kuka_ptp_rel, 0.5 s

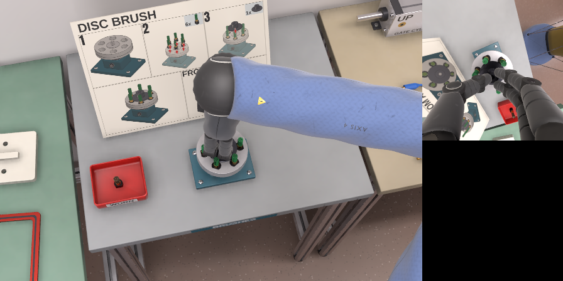R joints 143 34 -116 115 -78 42 10, 622 -162 1024, -1 0 -100, -91 42 1, 4, tips 0 -13 177, 15 13 179, -15 13 179. Torso joints 419. Base. Camera 161 -58 2098, 40 -7 -92, -18 -98 -1

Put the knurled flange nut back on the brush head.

PTP_REL {A1 -0.11, A2 0.24, A3 0.34, A4 0.24, A5 -0.23, A6 -0.41, A7 50.68}
GRIP(0.0)
